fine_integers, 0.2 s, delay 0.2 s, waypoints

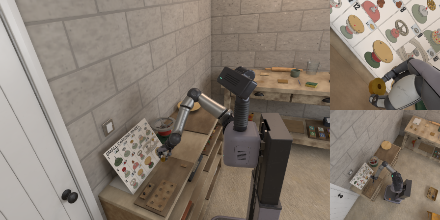R 501 -77 82, 0 0 -100, 96 -26 1, 16, tips 12 18 104, 12 57 105, 5 38 54, -8 35 48. Base. Camera 179 890 976, 24 -85 -47, -97 -21 -11
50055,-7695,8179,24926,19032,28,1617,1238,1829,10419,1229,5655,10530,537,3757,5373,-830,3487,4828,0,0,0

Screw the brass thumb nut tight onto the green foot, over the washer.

51809,-18071,12902,25026,19009,-28,11,1391,3596,10038,1540,4039,10026,536,3762,5360,-831,3620,4697,-18,-17,2
